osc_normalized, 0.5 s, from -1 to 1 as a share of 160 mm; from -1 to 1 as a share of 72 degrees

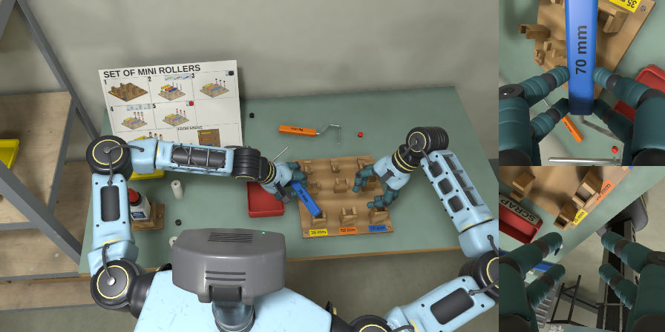R 478 -233 1045, -18 37 -91, -58 -79 -21, 35, tips 19 -26 131, 19 26 131, -19 26 131, -19 -26 131. L 483 -44 1008, 34 -52 -78, -52 59 -62, 18, tips 19 16 129, 19 -18 130, -19 -18 130, -19 17 130. Base. Camera -97 -80 1992, 52 15 -84, 24 -97 -2

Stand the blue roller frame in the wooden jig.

[0.010, 0.210, 0.039, 0.267, -0.210, 0.462, 0.36, 0.000, 0.000, 0.000, 0.000, 0.000, 0.000, 0.000, 0.000, 0.000, 0.000, 0.000, 0.000, 0.025, -0.104, 0.004, -0.036, -0.017, 0.015, 0.93, 0.000, 0.000, 0.000, 0.000, 0.000, 0.000, 0.000, 0.000, 0.000, 0.000, 0.000, 0.000, 0.000, 0.000, 0.000]
